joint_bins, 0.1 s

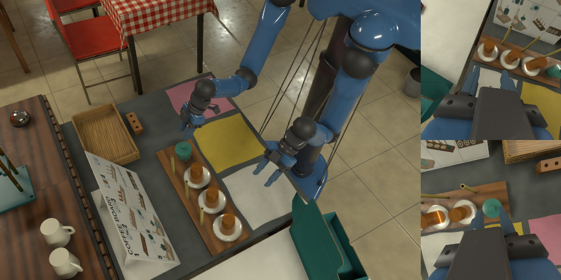R joints -24 26 100 -10 -105 19, 597 -25 976, 39 -1 -92, 0 -100 2, 36. L joints 16 -5 146 5 -99 -4, 454 304 1024, 66 11 -74, 16 -99 0, 48. Torso joints 668. Base. Camera 949 785 2130, -30 -51 -81, -88 47 3

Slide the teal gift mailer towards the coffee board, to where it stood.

128 128 128 128 128 128 98 120 126 128 115 130 141 126 128 128 128 128
